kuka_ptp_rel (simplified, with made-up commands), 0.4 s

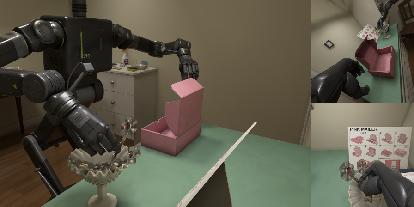R joints 30 72 -31 97 74 -41 50, 526 -390 927, 21 54 -82, 93 -37 0, 0, tips 15 39 124, 16 56 125, 6 45 63, -10 41 56, -22 41 51. L joints 37 73 -35 118 94 -45 -20, 436 233 982, 19 -24 -95, -60 74 -31, 40, tips 15 -19 124, 21 -75 125, 4 -74 125, -12 -75 122, -28 -77 109. Torso joints 297. Base. Camera 883 -808 1209, -48 83 -29, 86 51 3

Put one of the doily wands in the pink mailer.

R: PTP_REL {A1 6.64, A2 -0.03, A3 0.74, A4 6.98, A5 -3.95, A6 -10.01, A7 5.24}
R: SET_ring({ring_x 0.4, ring_y 1.7, ring_z -0.8})
R: SET_little({little_x -0.5, little_y 1.6, little_z -1.1})
L: GRIP(40.2)
